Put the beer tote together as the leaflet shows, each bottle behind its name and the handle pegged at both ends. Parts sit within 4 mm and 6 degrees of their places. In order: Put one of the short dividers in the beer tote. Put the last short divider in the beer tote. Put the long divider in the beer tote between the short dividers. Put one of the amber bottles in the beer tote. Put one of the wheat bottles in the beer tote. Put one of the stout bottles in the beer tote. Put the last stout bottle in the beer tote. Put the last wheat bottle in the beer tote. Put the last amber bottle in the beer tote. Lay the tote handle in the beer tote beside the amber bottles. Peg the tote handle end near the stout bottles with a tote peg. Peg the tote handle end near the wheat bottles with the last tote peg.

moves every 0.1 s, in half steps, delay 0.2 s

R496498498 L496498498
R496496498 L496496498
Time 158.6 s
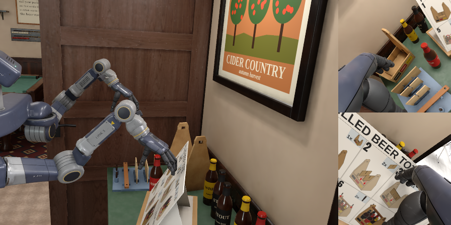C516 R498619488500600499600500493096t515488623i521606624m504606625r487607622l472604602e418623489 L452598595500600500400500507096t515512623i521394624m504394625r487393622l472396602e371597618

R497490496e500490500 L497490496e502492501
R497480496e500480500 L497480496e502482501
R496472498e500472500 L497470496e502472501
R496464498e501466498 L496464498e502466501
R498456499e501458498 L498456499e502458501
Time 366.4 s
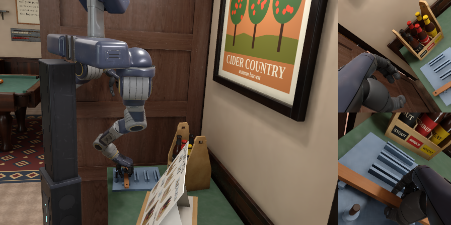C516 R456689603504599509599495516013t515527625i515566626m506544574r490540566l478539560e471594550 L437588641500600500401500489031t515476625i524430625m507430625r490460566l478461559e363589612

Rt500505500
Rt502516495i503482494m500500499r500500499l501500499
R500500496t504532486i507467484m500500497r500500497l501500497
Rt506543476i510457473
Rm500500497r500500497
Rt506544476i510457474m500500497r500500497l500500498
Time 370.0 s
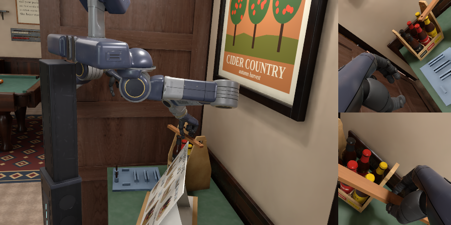C516 R531619572494599514586498551006t515533624i515563626m507545562r490542556l478542551e551550491 L437588641500600500401500489031t515476625i524430625m507430625r490460566l478461559e363589612

R570518423503488504500e463464393
R572520428502498501500e466468419
R572520439499508497500
R567522453497520496500
R559520471497528496500
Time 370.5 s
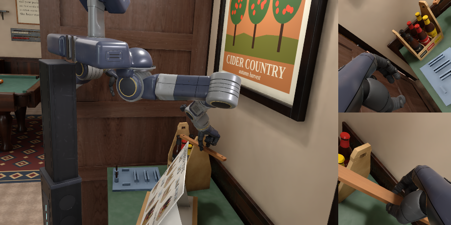C516 R550624551491599515580498559006t514533624i515563626m507545562r490542556l478542551e543540459 L437588641500600500401500489031t515476625i524430625m507430625r490460566l478461559e363589612

R545518486495532496500
R531514500495530496500
R517508510497524496500e516526532
R506504512499516497500
hold
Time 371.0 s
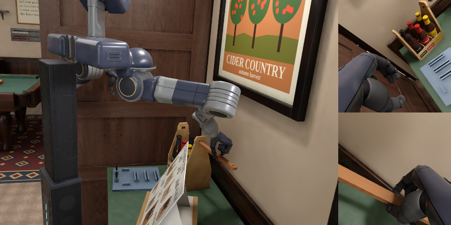C516 R563630546498599513593497537006t514534624i515563626m507545562r490542556l478542551e542547457 L437588641500600500401500489031t515476625i524430625m507430625r490460566l478461559e363589612

hold
hold
hold
hold
hold
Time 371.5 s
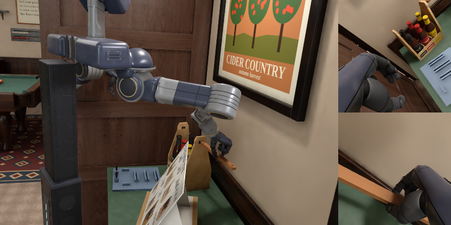C516 R564630548500599513594496533006t514533624i515563626m507545562r490542556l478542551e544549460 L437588641500600500401500489031t515476625i524430625m507430625r490460566l478461559e363589612

R498500499
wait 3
R492500507499502497500
R486500515500504496500t507540478r500501500
R487500518
R490500515
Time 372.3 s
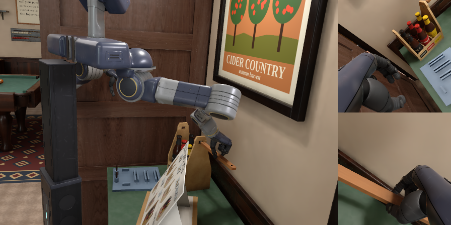C516 R564630548500599512594496533006t514534624i515563626m507545562r490542556l478542551e544550461 L437588641500600500401500489031t515476625i524430625m507430625r490460566l478461559e363589612

R492498512
R493498510
hold
R497500501
hold
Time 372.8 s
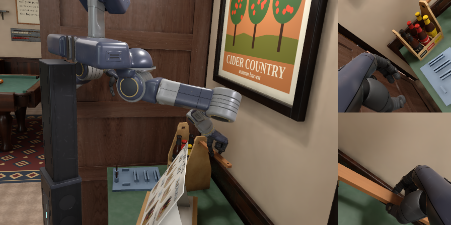C516 R561630553502599512595494531006t515533624i515563626m507545562r490543556l478542551e546553465 L437588641500600500401500489031t515476625i524430625m507430625r490460566l478461559e363589612

hold
R489498523e510500525
R481498549e517508553
R477498562e517516561
R476500564501498498500e513518564
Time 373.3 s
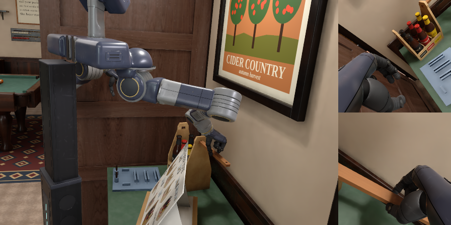C516 R560630557502599513595494532006t515533624i515563626m507545562r490543556l478542551e547553468 L437588641500600500401500489031t515476625i524430625m507430625r490460566l478461559e363589612

R474498563e511514565
R473498560e507516563
R476498559e504512566
R476498559e501510567
R477498553e499508557
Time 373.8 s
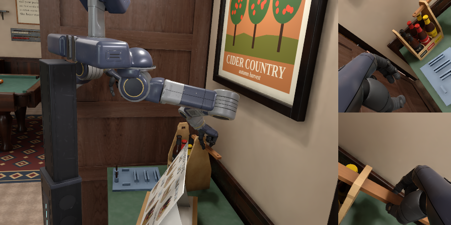C516 R554630573502599513594494532006t515533624i515563626m507545562r490543556l478542551e550558486 L437588641500600500401500489031t515476625i524430625m507430625r490460566l478461559e363589612

R482498542502498501500e496508545
R489498523
hold
hold
hold
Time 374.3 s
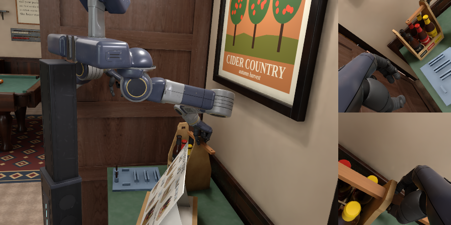C516 R549630586502599513594494533006t515534624i515564626m507545562r490543556l478542551e550560499 L437588641500600500401500489031t515476625i524430625m507430625r490460566l478461559e363589612

hold
hold
hold
R500498496t506539479i511453471
hold
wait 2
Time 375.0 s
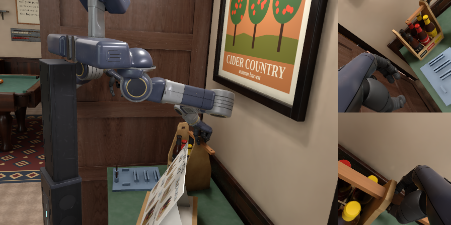C516 R549630586502599513594494533006t516534624i515564626m507545562r490543556l478542551e550560499 L437588641500600500401500489031t515476625i524430625m507430625r490460566l478461559e363589612

Rt502521492i505473490
Rt499500500i500499500
Rt500499500i500502500
Rt500498500i500503500
Rt500498499i500503499
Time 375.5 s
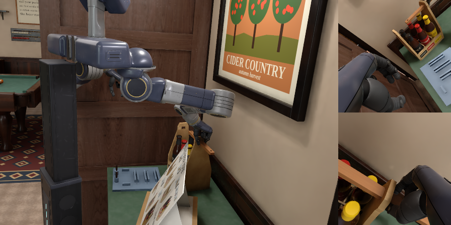C516 R549630586502599513594494533007t516532624i515564626m507545562r490543556l478542551e550560499 L437588641500600500401500489031t515476625i524430625m507430625r490460566l478461559e363589612

Rt500494499i500505499m500500502r500499502l500499501
Rt500494500i500504499m500499507r500498504l500498505
Rt500496501i500501500m500498508r500499503l500499504
Rm500499508r500499506l501498504
Ri500498500m500500502l501499504
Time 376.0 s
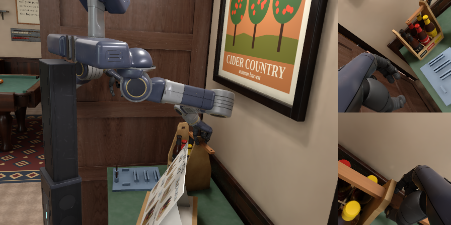C516 R549630586502599513594494533016t516526623i515570625m507544565r490542558l478541552e550560499 L437588641500600500401500489031t515476625i524430625m507430625r490460566l478461559e363589612

Rm500500502r500499505l501499504
Rm500500502r500500502
Rr500500502
R498488495t500498500i500502500m500500502l500500501
R499466493
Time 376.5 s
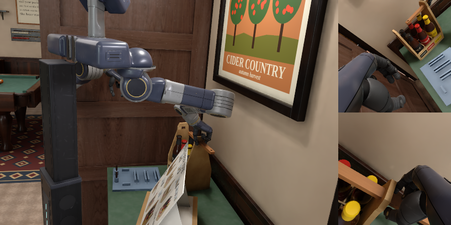C516 R549630586502599513594494533016t515525625i515569625m507543572r490540565l479539559e550560499 L437588641500600500401500489031t515476625i524430625m507430625r490460566l478461559e363589612

R501448489
R500444487e505464489
R498452495500502500500
R497468512499502502500
R490482535
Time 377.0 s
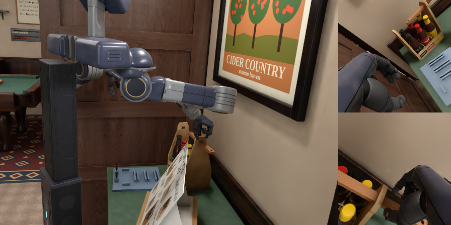C516 R549621584502599514594494533019t515523625i515571625m507543574r490540566l479539560e551554496 L437588641500600500401500489031t515476625i524430625m507430625r490460566l478461559e363589612

R480488559499502502500
R472496576e485504582
R472504582502502501500e480504583
R475512570502502501500e478514569
R483522545e481518549
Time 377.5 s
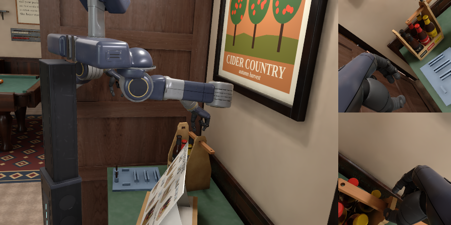C516 R546616594501599513595495532019t515523625i515571625m507543574r490540566l479539560e549553509 L437588641500600500401500489031t515476625i524430625m507430625r490460566l478461559e363589612

R492522521e489514523
R498510504e496506509
hold
hold
R499498497
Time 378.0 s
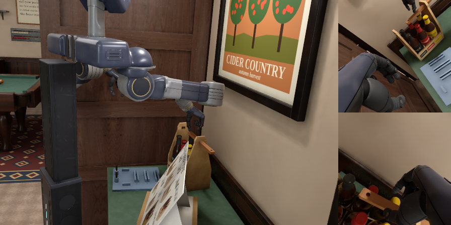C516 R542620608500599513595496531019t515523625i515571625m507543574r490540566l479539560e545556521 L437588641500600500401500489031t515476625i524430625m507430625r490460566l478461559e363589611

R498506499
R500520500502500501500
R500530500
R500532500
R500528500
